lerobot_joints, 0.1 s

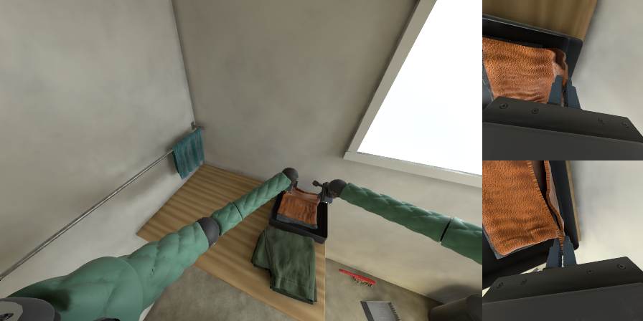R joints 55 53 -80 92 46 -49 -27, 854 -368 933, 48 5 -87, 86 -21 46, 5. L joints 41 -1 -51 69 19 -72 124, 898 -190 934, 43 -18 -88, 86 -21 47, 6. Torso joints 933. Base. Head 9 37. Camera 153 6 1705, 78 12 -61, 15 -99 -1
{"right_j1.pos": 55.2, "right_j2.pos": 53.5, "right_j3.pos": -80.4, "right_j4.pos": 92.5, "right_j5.pos": 46.4, "right_j6.pos": -49.5, "right_j7.pos": -27.2, "right_grip.pos": 4, "left_j1.pos": 41.4, "left_j2.pos": -0.7, "left_j3.pos": -50.9, "left_j4.pos": 69.2, "left_j5.pos": 18.6, "left_j6.pos": -71.5, "left_j7.pos": 123.6, "left_grip.pos": 6, "t1.pos": 932.7, "forward.pos": 0.0, "left.pos": 0.0, "turn_left.pos": 0.0, "pan.pos": 8.6, "tilt.pos": 37.2}

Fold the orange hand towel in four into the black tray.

{"right_j1.pos": 53.6, "right_j2.pos": 54.4, "right_j3.pos": -80.3, "right_j4.pos": 94.8, "right_j5.pos": 44.0, "right_j6.pos": -49.5, "right_j7.pos": -24.8, "right_grip.pos": 0, "left_j1.pos": 39.3, "left_j2.pos": 0.4, "left_j3.pos": -51.1, "left_j4.pos": 72.2, "left_j5.pos": 17.6, "left_j6.pos": -72.1, "left_j7.pos": 124.3, "left_grip.pos": 5, "t1.pos": 932.7, "forward.pos": 0.0, "left.pos": 0.0, "turn_left.pos": 0.0, "pan.pos": 8.6, "tilt.pos": 37.2}
